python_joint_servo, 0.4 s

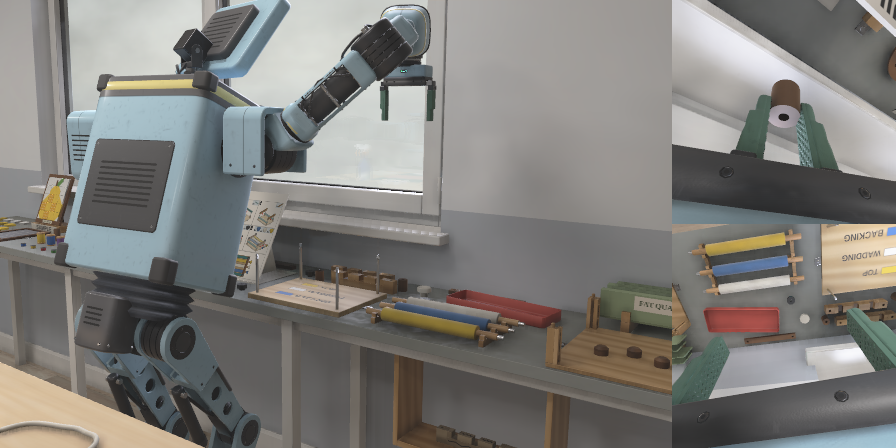R joints 19 127 21 97 130 -101 19, 369 -437 1273, 0 0 -100, 0 100 0, 110. L joints 113 27 -86 28 -98 80 -165, 713 419 1037, 25 7 -97, -25 97 1, 25. Torso joints 458. Base. Camera -1168 -1144 1274, 85 50 -16, 51 -86 1
right.servo_j([0.325, 2.222, 0.371, 1.695, 2.272, -1.757, 0.328])
right.gripper.move(0.110)
left.servo_j([1.974, 0.477, -1.503, 0.489, -1.703, 1.402, -2.875])
left.gripper.move(0.025)
torso.move(0.458)
base.move(0.000, 0.000, 0.000)

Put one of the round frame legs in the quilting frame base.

right.servo_j([0.325, 2.225, 0.372, 1.697, 2.274, -1.757, 0.330])
left.servo_j([1.974, 0.479, -1.502, 0.488, -1.702, 1.401, -2.878])
left.gripper.move(0.000)
base.move(0.005, -0.039, -0.051)
